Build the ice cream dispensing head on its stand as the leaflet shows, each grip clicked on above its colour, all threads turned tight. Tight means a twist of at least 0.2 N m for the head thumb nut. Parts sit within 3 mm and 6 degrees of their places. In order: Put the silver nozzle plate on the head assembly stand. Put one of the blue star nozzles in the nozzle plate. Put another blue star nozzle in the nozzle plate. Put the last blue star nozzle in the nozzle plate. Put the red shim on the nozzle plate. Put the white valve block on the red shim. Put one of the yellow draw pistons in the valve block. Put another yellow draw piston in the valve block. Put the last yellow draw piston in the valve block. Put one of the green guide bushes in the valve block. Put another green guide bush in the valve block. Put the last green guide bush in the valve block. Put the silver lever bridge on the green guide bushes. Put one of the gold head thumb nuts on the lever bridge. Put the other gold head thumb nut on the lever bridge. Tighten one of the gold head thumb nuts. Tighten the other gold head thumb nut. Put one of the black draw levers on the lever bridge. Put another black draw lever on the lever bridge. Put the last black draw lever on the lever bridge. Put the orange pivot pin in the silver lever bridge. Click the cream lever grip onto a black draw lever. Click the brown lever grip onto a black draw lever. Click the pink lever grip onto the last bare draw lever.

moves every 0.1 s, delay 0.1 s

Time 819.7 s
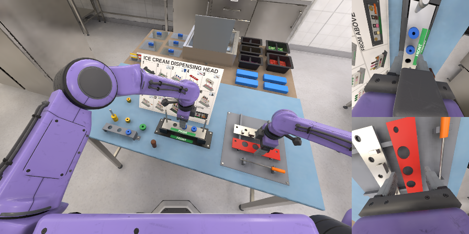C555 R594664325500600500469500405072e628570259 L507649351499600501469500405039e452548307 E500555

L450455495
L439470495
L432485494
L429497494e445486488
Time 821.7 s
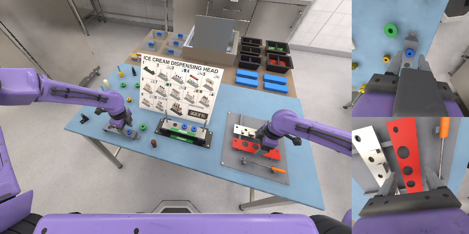C555 R594664325500600500469500405072e628570259 L437659345500600499470499405046e403543299 E500555

L499516501
L499520501
L500516501
L500510500
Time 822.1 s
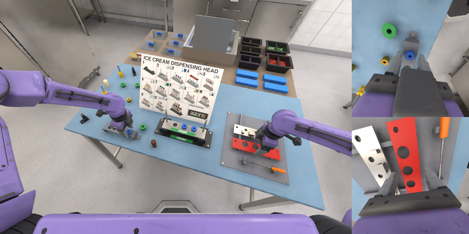C555 R594664325500600500469500405072e628570259 L437664346500600500470500405046e404545301 E500555

hold
hold
hold
L500500500500500500460
L500500500500500500460
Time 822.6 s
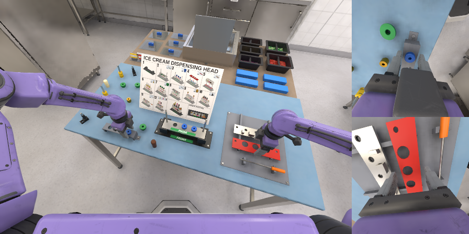C555 R594664325500600500469500405072e628570259 L437665346500600500470500405046e405546302 E500555

L500500500500500500460
hold
L500500500500500500460
hold
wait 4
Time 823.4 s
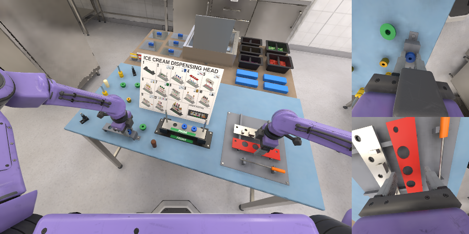C555 R594664325500600500469500405072e628570259 L437666346500600500470500405027e405546302 E500555

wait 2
L500488500
L501474500
L504456501
L511447501e495472482
L525447503e505474488
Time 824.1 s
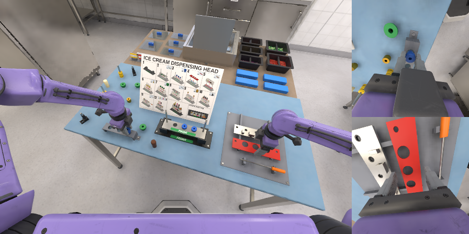C555 R594664324500600500469500405072e628570258 L437659346500600500470500405027e404542299 E500555

L540454506e517479496
L552462508e529484504
L558468510e534489508
L561470510
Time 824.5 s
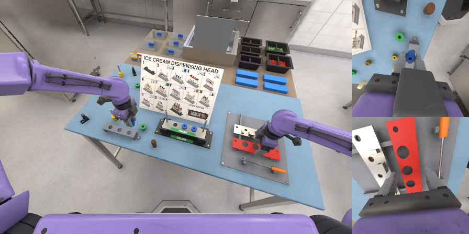C555 R594664325500600500469500405072e629570259 L448643348500600500470500405027e408534297 E500555

L561471509
L561471509
L561472509
L561472509
